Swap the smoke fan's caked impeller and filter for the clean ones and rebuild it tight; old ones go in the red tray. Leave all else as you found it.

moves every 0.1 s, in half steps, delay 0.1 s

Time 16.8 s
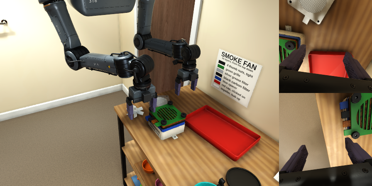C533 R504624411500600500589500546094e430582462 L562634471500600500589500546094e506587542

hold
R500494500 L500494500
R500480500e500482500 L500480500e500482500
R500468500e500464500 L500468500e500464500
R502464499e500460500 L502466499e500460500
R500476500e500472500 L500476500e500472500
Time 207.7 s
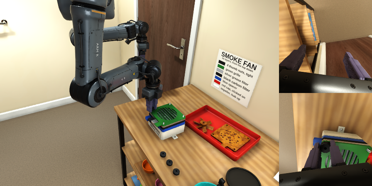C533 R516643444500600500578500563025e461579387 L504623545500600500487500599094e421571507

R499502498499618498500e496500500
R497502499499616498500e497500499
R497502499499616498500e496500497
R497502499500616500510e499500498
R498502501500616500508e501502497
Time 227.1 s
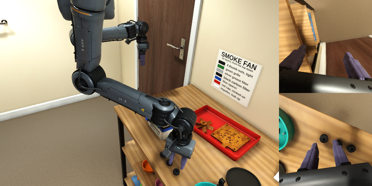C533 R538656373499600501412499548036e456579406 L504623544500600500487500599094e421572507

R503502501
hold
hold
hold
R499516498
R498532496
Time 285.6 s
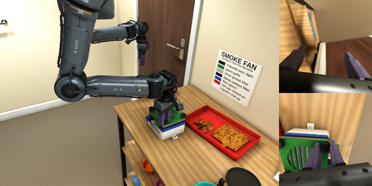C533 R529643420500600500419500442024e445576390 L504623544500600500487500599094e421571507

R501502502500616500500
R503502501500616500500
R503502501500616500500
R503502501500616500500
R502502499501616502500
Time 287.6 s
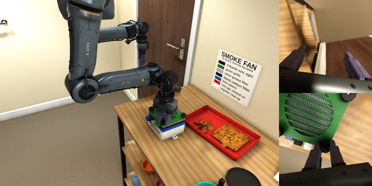C533 R529643419500600500578500438024e454578392 L504623544500600500487500599094e421572507

R498502501500616500509e502498499
R498502501498608501500e505500502
R500500500500568500500
R503498501500516500500
R502500499500454500500
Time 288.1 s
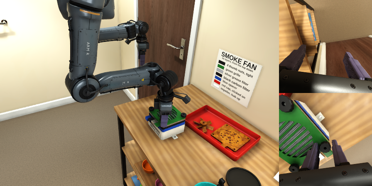C533 R528643419500600500495500400033e454578394 L504623544500600500487500599094e421571507

R503500496500406500500
R500500500500388500500
R501500502500384500500
R501500502500384500500
R500500500502384499500
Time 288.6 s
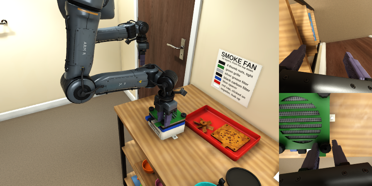C533 R529643420499600500568500427033e450577390 L504623544500600500487500599094e421571507

R500500500502384499500
R500500500500386500500
R502498499500386500500
R500500500502384499500
R498500501503384501500
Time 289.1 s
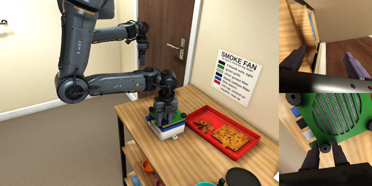C533 R529643419500600499599500517033e446575388 L504623544500600500487500599094e421571507

R500500500500386500500
R503500501500386500500
R500500500500384500500
R499500503500384500500
R498500501500386500500
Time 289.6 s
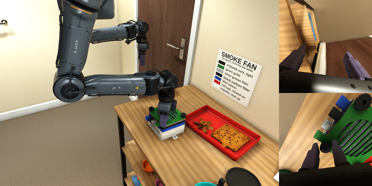C533 R529643419500600500517500598033e445575389 L504623544500600500487500599094e421571507

R500500500500384500500
R500500500501384502500
R502500499501386502500
R501500502500386500500
R500500500500384500500
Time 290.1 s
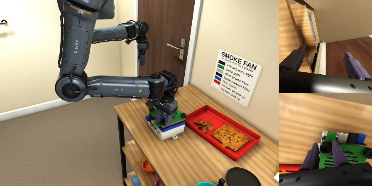C533 R529643419500600500420500560033e447576391 L504623544500600500487500599094e421571507

R500500500500384500500
R501500502500384500500
R500500500500386500500
R500500500501386502500e518506514
R498500501501384502500e508504512
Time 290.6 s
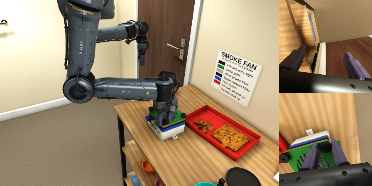C533 R529643419500600500411500455033e453578391 L504623544500600500487500599094e421571507

R498500501500384500500e503502505
R500500500500384500500e498502501
R500500500500384500500e498500501
R500500500500384500467e499500498
R502500499500384500500e499500498
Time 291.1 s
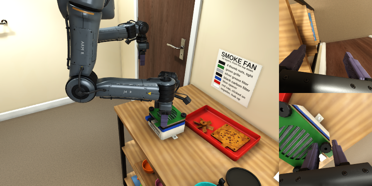C533 R529643420500600500500500400033e454578393 L504623544500600500487500599094e421571507

R500500500500392500500e502500499
R498500501500432500500
hold
hold
R500500500500500500500
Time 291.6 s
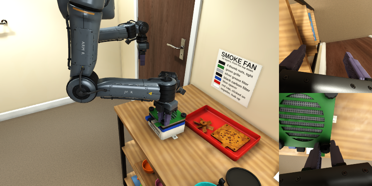C533 R529643419500600500567500426025e455578393 L504623544500600500487500599094e421571507

hold
hold
R500500500500550500500
R500500500500598500500
R500500500500616500500
R498500501500618500500
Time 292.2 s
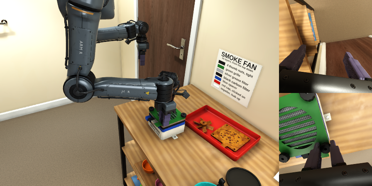C533 R529643419500600500527500404025e452578393 L504623544500600500487500599094e421571507

R498500501500618500500
R498500501500618500500
R498500501500618500500
R499500503500618500500
R499500503500616500500
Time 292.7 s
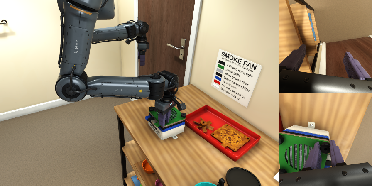C533 R529643419500600500426500433025e446576391 L504623544500600500487500599094e421571507

R499500503500616500500
R501500502500618500500
R501500502500618500500
R501500502500618500500
R501500502500618500500
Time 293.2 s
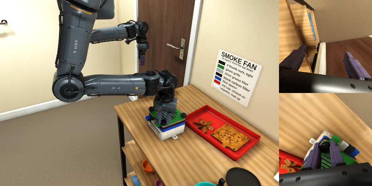C533 R529643419500600500403500526025e444575389 L504623544500600500487500599094e421571507

R501500502500618500500
R501500502500618500500
R501500502500618500500
R503500501500616500500
R503500501500616500500e522508509
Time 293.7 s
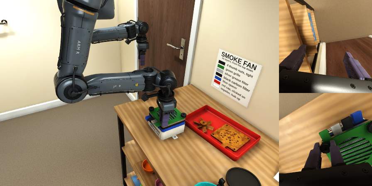C533 R529643419500600500491500600025e446575389 L504623544500600500487500599094e421571507

R502500499500618500500
R502500499500618500500
R502500499500618500500
R502500499500618500500
R502500499500616500500e518506514
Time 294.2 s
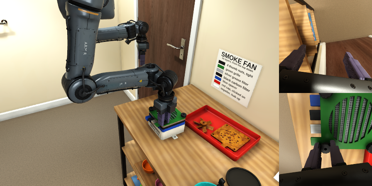C533 R529644420500600500585500552025e451577391 L504623545500600500487500599094e421571507

R502500499500616500500e508504507
R499500498500616500500e502502504
R499500498500616500500e498500501
R499500498500618500500e498500501
R499500498500618500500e500500500
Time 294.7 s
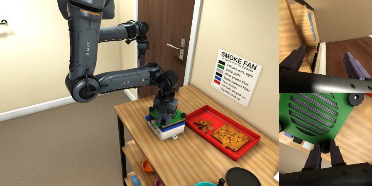C533 R529644420500600500585500447025e454578393 L504623544500600500487500599094e421571507

R499500498500616500510e497500499
R499500498500616500508e497500499
R497500499500608500500e501500502
R497500499500566500500
R501500502500514500500
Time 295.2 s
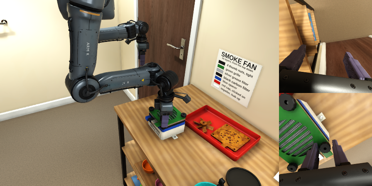C533 R528644419500600500498500400035e454578393 L504623544500600500487500599094e421572507

R503500501500454500500
R502500499500406500500
R499500498500388500500
R498500501500384500500
R501500502500384500500
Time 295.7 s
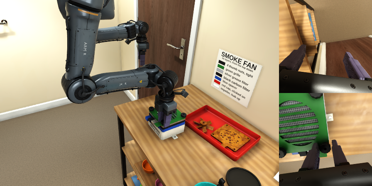C533 R529644419499600500560500420033e451578391 L504623544500600500487500599094e421572507

R500500500500386500500
R500500500502384499500
R500500500502386499500
R501500502502384499500
R500500500500384500500
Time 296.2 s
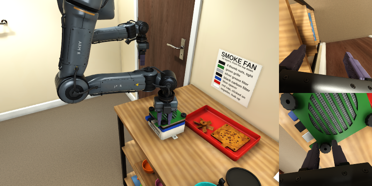C533 R529644419500600500598500517033e446576389 L504623544500600500487500599094e421572507

R498500501500386500500
R500500500500386500500
R501500502500384500500
R500500500501384502500
R500500500501386502500
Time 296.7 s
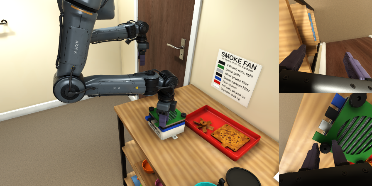C533 R529644419500600500528500596033e445575388 L504623544500600500487500599094e421572507

R501500502500384500500
R500500500500384500500
R499500498500384500500
R501500502501384502500e519506513
R501500502501386502500
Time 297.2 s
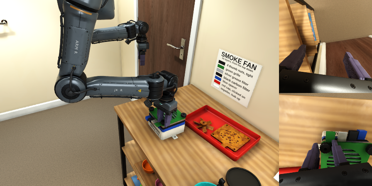C533 R529644419500600500427500568033e446576390 L504623544500600500487500599094e421572507

R500500500500386500500
R498500501500384500500
R500500500501384502500
R503500501501386502500
R500500500500386500500e511504504
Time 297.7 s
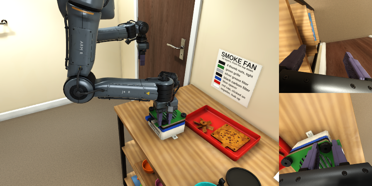C533 R529644420500600500406500465033e453578392 L504623544500600500487500599094e421571507

R499500498500384500500e500500500
R496500500500384500500e496500502
R501500502500384500500e500500500
R500500500500384500500e501500502
R500500500500384500467e500498500
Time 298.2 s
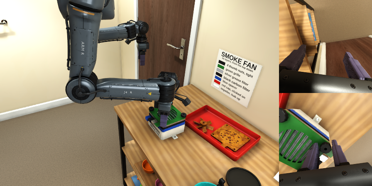C533 R529644419500600500489500401033e454578392 L504623544500600500487500599094e421572507

R500500500500384500500e500498500
R500500500500392500500e503500501
R500500500500434500500
R500500500500476500500
hold
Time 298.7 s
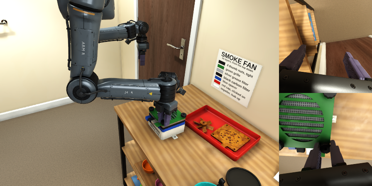C533 R529644419500600500567500426025e455578392 L504623544500600500487500599094e421572507

hold
hold
hold
R500500500500546500500
R500500500500592500500
R500500500500608500500
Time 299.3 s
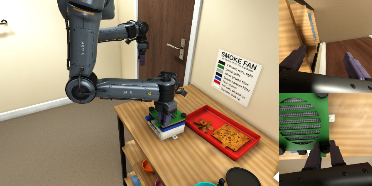C533 R529644419500600500548500413025e454578392 L504623544500600500487500599094e421572507

R500500500500610500500
R500500500500610500500
R500500500500610500500
R501500502500610500500
R501500502500608500500
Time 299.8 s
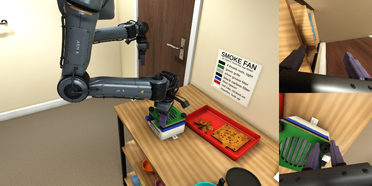C533 R529644419500600500448500414025e448577391 L504623544500600500487500599094e421572507

R501500502500608500500
R501500502500608500500
R501500502500610500500
R501500502500610500500
R501500502500608500500
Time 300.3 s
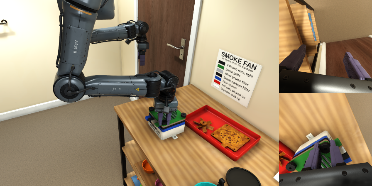C533 R529644419500600500400500502025e445576390 L504623544500600500487500599094e421572507

R501500502500608500500
R501500502500608500500
R501500502500608500500
R501500502500608500500
R501500502500608500500
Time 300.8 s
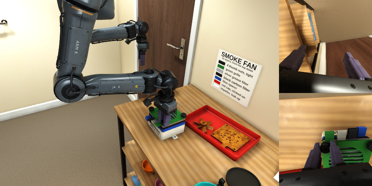C533 R529644419500600500451500587025e445575389 L504623544500600500487500599094e421572507

R501500502500608500500
R500500500500608500500e522506505
R500500500500608500500
R502500499500608500500
R502500499500608500500
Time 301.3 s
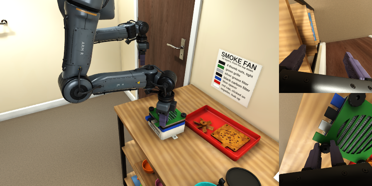C533 R529644419500600500550500586025e449577390 L504623545500600500487500599094e421572507

R502500499500608500500
R500500500500608500500
R500500500500610500500e512502507
R500500500500610500500e503500501
R499500498500608500500e502500499
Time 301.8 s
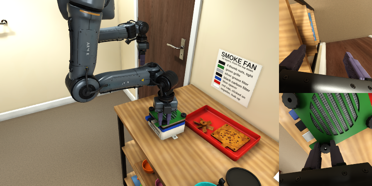C533 R529644420500600500600500500025e454578394 L504623544500600500487500599094e421572507

R499500498500608500500e499500498
R500500500500610500500e497498499
R500500500500612500500e500500500
R500500500500490500500e500500500
hold
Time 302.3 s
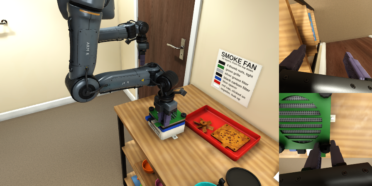C533 R529644419500600500562500421025e454578393 L504623544500600500487500599094e421571507

hold
hold
hold
R500500500500514500500
R500500500500528500500e498500501
R500500500500522500500
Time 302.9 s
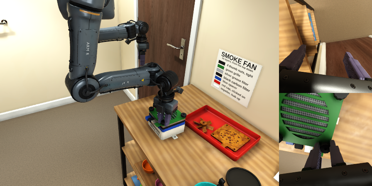C533 R529644419500600500576500435024e454578394 L504623544500600500487500599094e421571507

hold
hold
R500500500500532500500
R500500500500558500500e501500502
R500500500500560500500
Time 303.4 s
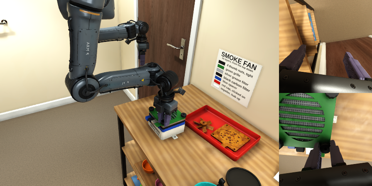C533 R529644419500600500564500423025e454578394 L504623544500600500487500599094e421571507

R499500498500548500511e500500500
R501500502500528500500
R500500500500510500500
hold
hold
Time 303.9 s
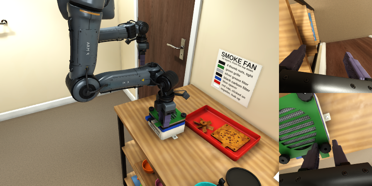C533 R529644419500600500534500406036e454578394 L504623544500600500487500599094e421571507

hold
R500496500500474500500
R500490500500442500540
R499484498500418500540
R498478501500402500540
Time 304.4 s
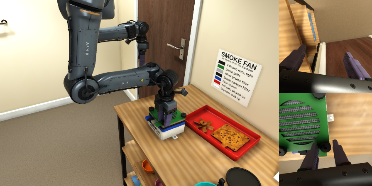C533 R529642419500600500559500420036e453578391 L504623544500600500487500599094e421571507

R496472502500394500540
R492468502500394500540
R484466503500394500535
R478466504501394502500
R471468505503394501500
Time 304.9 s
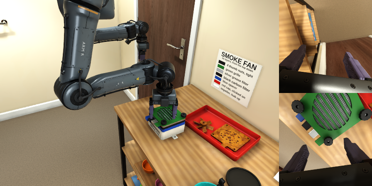C533 R526634420500600499600500508094e451575379 L504623544500600500487500599094e421571507

R465468506502394499500
R461466505500394500500
R460466504500394500500
R462468505500394500500
R465470506500394500500
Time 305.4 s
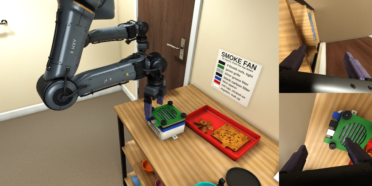C533 R516625421500600500545500589094e442570372 L504623544500600500487500599094e421571507

R473474504500394500500
R479480503500398500500
R484488503498412501500
R490492502498432501500
R496496500501462502500
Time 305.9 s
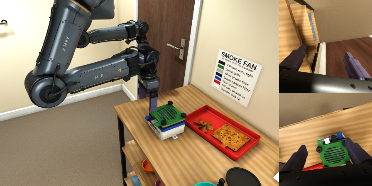C533 R510619422500600500456501590094e436567370 L504623544500600500487500599094e421571507

hold
R498500501500500500500
R500500500
hold
hold
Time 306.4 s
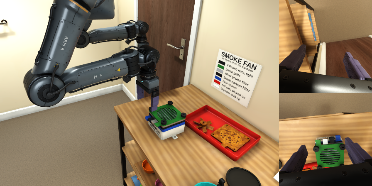C533 R509619422500600500446500584094e434566371 L504623544500600500487500599094e421571507

hold
hold
hold
hold
hold
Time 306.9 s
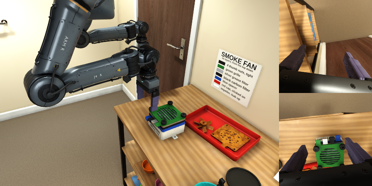C533 R509619422500600500447500585094e434566371 L504623544500600500487500599094e421571507

hold
hold
hold
hold
hold
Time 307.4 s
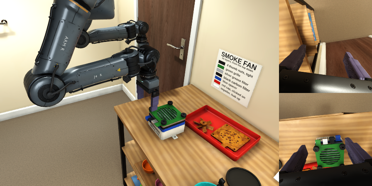C533 R509619422500600500447500585094e434566371 L504623544500600500487500599094e421571507

done
